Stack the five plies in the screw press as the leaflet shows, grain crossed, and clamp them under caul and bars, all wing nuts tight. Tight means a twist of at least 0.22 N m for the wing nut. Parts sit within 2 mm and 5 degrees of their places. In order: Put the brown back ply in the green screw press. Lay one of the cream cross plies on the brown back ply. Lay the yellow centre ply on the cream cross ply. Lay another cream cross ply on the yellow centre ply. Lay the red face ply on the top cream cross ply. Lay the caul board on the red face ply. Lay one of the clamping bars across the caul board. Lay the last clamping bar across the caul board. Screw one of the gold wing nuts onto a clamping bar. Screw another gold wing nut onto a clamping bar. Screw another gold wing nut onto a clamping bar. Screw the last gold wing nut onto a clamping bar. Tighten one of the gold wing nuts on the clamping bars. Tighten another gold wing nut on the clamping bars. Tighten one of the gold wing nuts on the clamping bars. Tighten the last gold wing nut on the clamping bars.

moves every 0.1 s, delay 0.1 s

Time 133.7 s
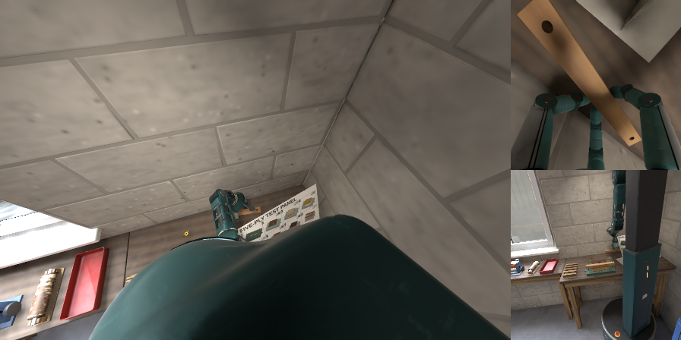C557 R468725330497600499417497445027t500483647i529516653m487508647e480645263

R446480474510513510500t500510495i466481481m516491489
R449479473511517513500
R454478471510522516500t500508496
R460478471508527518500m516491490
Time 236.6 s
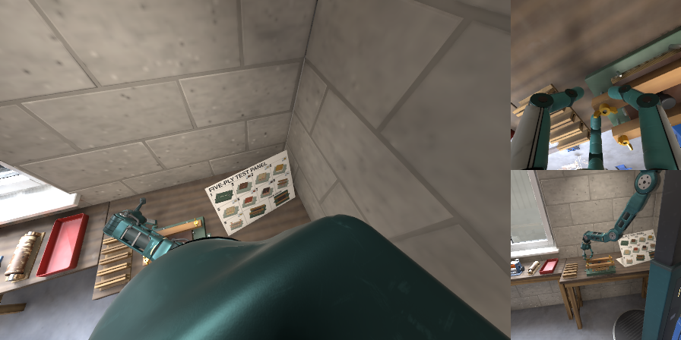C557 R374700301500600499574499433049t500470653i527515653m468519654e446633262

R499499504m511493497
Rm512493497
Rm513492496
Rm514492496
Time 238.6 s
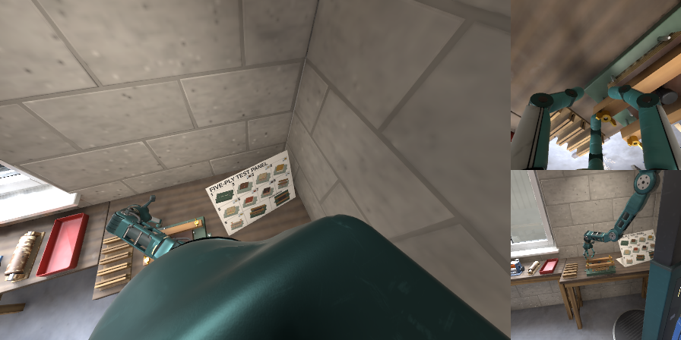C557 R379700305499600499551500414049t500470653i527515653m468519654e448634262

R513498504501519499500m530483486
R515498505501519499500m530483485
R517498504500519498500m530482484
R518498503500519498500m531482484
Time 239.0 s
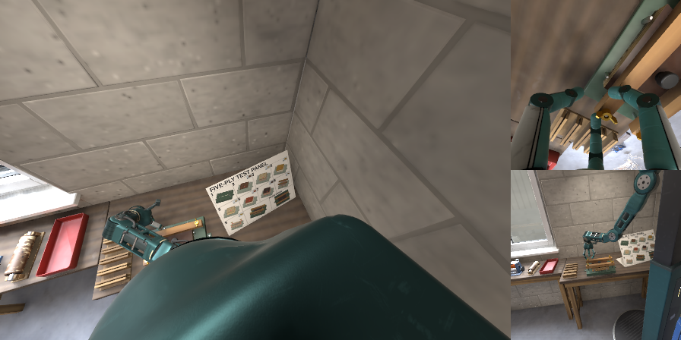C557 R382700304498600499526500403047t500470653i527515653m469518654e448634261

R518499502500519498500m532482483
R519498500500519498500
R520498499501519498500m533481482
R521499497500519498500
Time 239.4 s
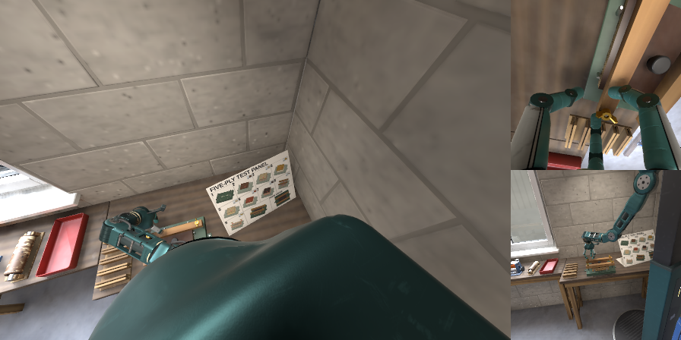C557 R385700302498600500498499400048t500470653i527515653m469518654e447634260

R521499496500519498500m535480481
R520499497500513497500
R518499499499506497500m537479480
R517499500
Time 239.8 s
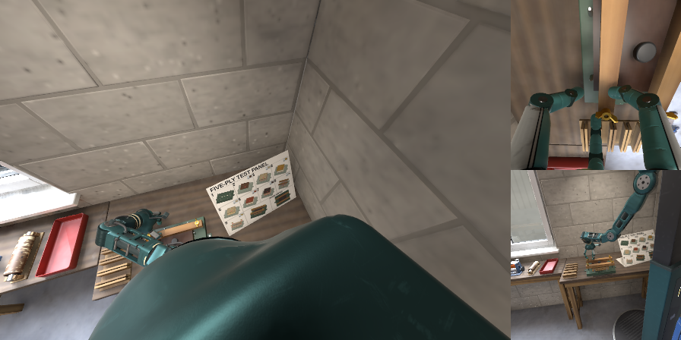C557 R387699300497600500475500403049t500470653i527515653m467519654e446633259

Rm538478480
hold
R515499500m538478479
R513499500
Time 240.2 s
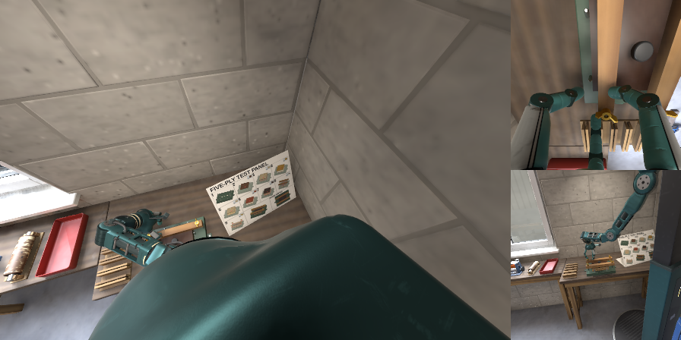C557 R387699300498600500475499403049t500470653i527515653m467519654e446633259

R509499500
R505499500
R504495500
R504490501
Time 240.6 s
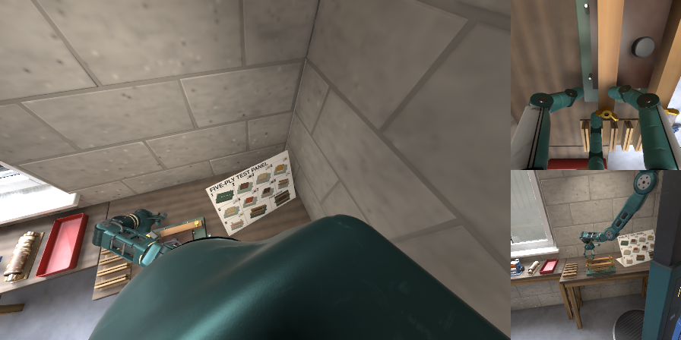C557 R384699300499600500475499403044t500470653i527515653m474515653e443630260

R509484501
R517479498
R526482493500501500500m501500500
R535489489500503500500m478513514
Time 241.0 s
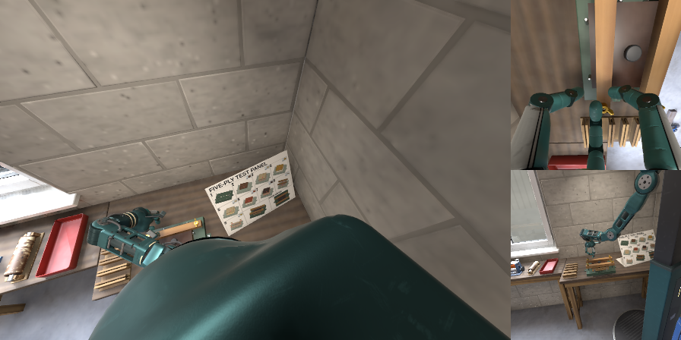C557 R388692299499600500474500403025t500470653i527515653m502499636e445634258

R545497485500504499500m473515516
R552501483500505499500m480512510
R557502483500506499500
R559501483500505500500
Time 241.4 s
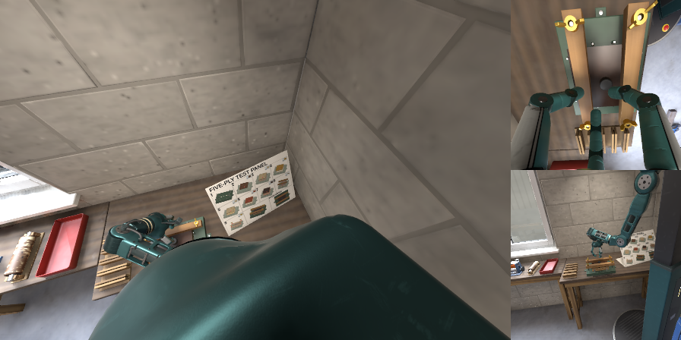C557 R411691292499600500467500406042t500470653i527515653m476514652e466644251

R557502484500505500500m498501500
R553502484499505499500
R540502487499504499500
R526502492500503499500
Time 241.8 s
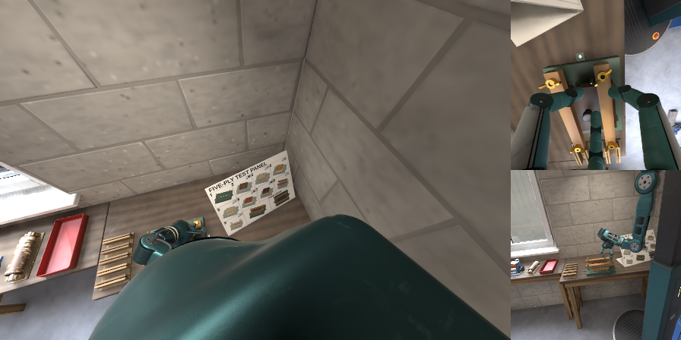C557 R432692285499600500461500408044t500470653i527515653m474515653e485648244

R513501496
R505500499
R501500500
hold
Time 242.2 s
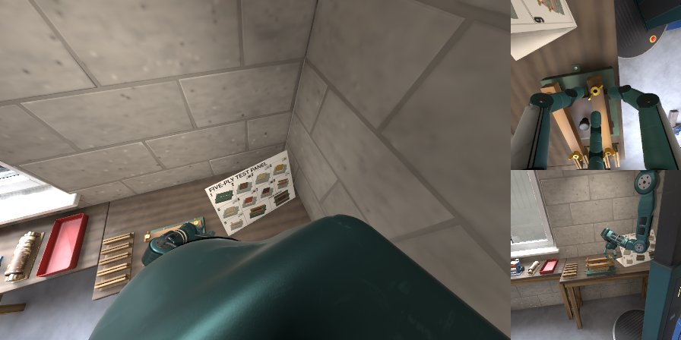C557 R436692284500600500460500409044t500470653i527515653m474515653e488648242

hold
R501501500500498500500
R502502501500495500500
R504504503500491500500
R505507503500488500500
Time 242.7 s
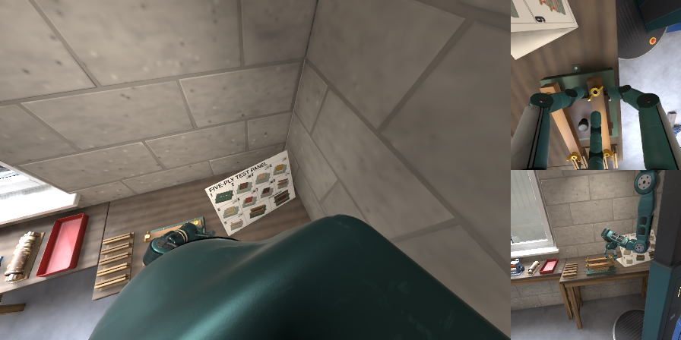C557 R437693285500600500465500406044t500470653i527515653m474515653e490648242

R505510502500489500500
R503511502500492500500
R502512501
R502511502500499500500
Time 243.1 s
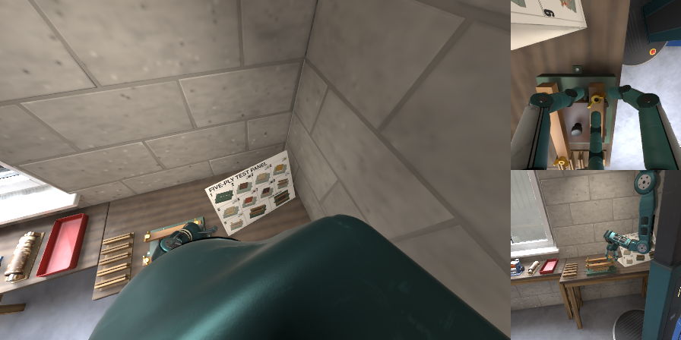C557 R438697286500600500478500402044t500470653i527515653m474515653e493648240

R502507504
R503503506
R504500508
R504500509
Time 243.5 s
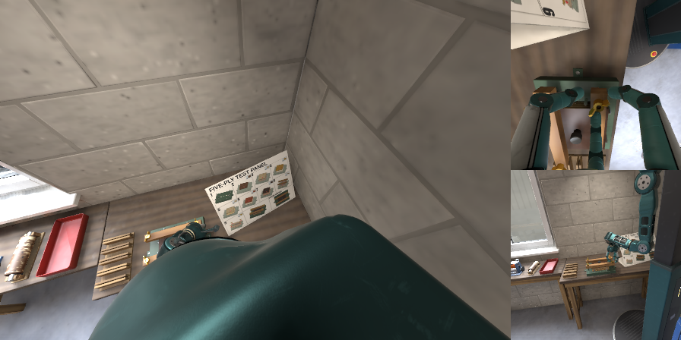C557 R440700287500600499479500402045t500470653i527515653m472516653e494648240

R504500510
R505500509m504498499
R504500507m505497499
R504500505m507496498
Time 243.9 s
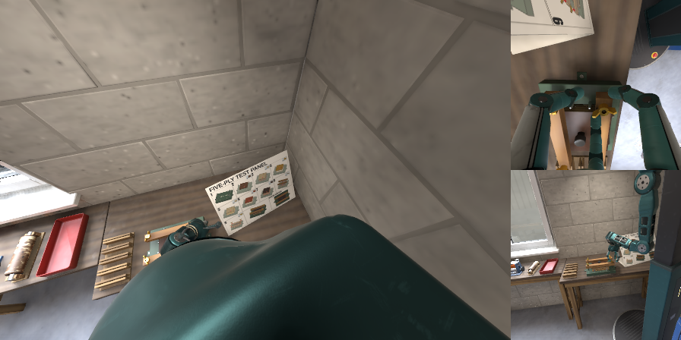C557 R441700291500600499479499402048t500470653i527515653m469518654e494648240

R503499503m508495498
Rm509495498
Rm510494497
Rm511494497
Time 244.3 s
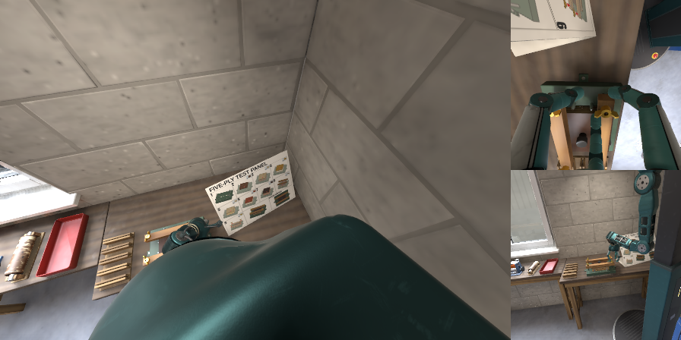C557 R442700291500600500479500402047t500470653i527515653m469518654e494648240

hold
Rm511494497
R504499500501506500500m511493496
R507499499501512500500m512493496
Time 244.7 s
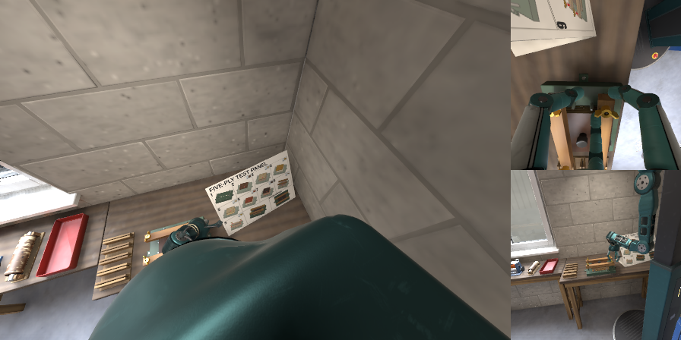C557 R442700291500600500478500403046t500470653i527515653m471517653e494648239

R510500498500514500500
R512500496500514499500m512493495
R514499494500515499500m513493495
R514500491499514499500m514492495
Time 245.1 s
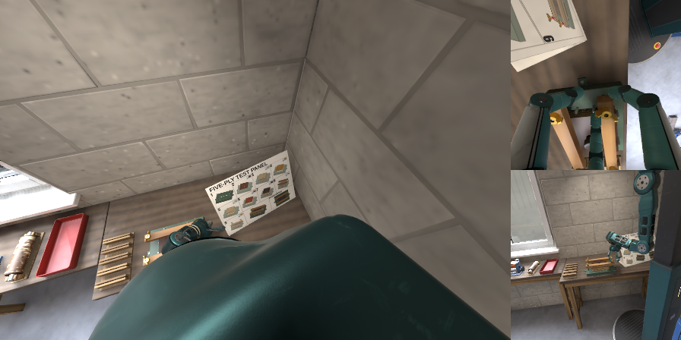C557 R445700290499600501459500409047t500470653i527515653m470518653e495648239

R512500493499509499500m516491494
R509500495m518489494
Rm520488493
Rm522487492
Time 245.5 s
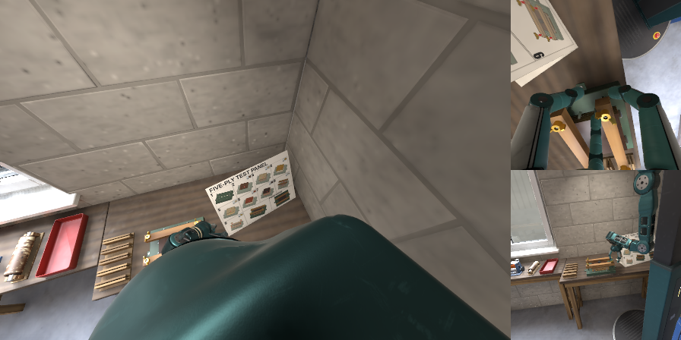C557 R447700288499600501449500414049t500470653i527515653m467519654e495648239

Rm523487492
R509500496499504499500m524486491
R511499496499508499500m525486490
R513499493499509498500m526485490
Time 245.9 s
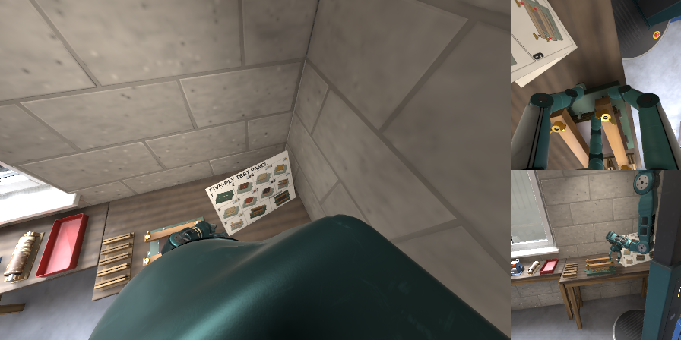C557 R447699288498600500444499417049t500470653i527515653m467519654e495648239

R514499489500509498500m527484489
R515500485499509499500m528484488
R514500483498509499500m530483487
R513500484498506498500m532482486
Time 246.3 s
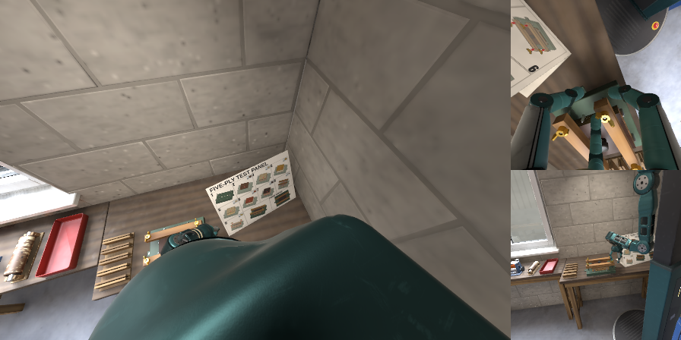C557 R449699285498600502433500425050t500470653i527515653m466520654e496648238

Rm534481485
Rm535480484
Rm537479482
Rm538478481
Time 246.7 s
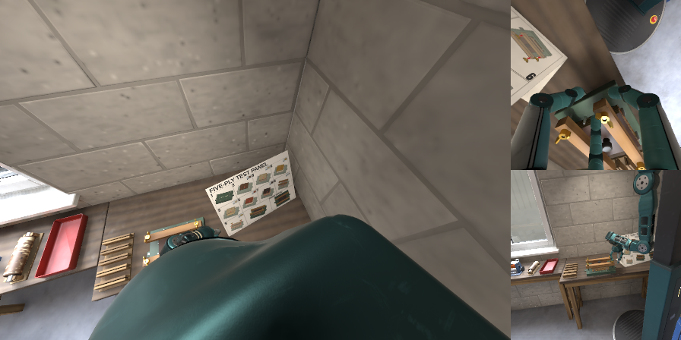C557 R449699284498600502430500429051t500470653i527515653m465520654e496648238

R510500490m539478480
R508500491m539477480
R506500494m539477479
R504499497
